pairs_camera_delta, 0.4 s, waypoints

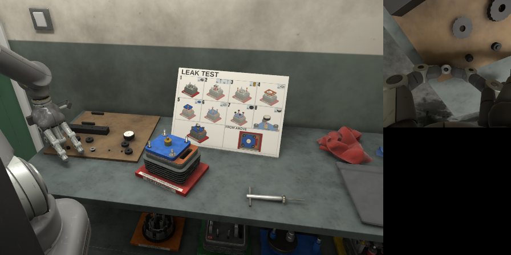R -520 69 1047, 0 86 52, 79 31 -52, 16, tips 0 -22 158, 30 124 157, 0 17 161, -30 124 157. Base. Camera 622, 0 -86 -52

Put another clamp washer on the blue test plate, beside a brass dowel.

position x=+3 y=-19 z=-12 rotation rx=+0.3 ry=+0.3 rz=+0.0 grip=-16 thumb thumb_x=+0 thumb_y=+3 thumb_z=-2 index index_x=+0 index_y=-12 index_z=+9 middle middle_x=+0 middle_y=-5 middle_z=-3 ring ring_x=+0 ring_y=-12 ring_z=+10 | base forward=+0 left=+0 turn_left=+0.0
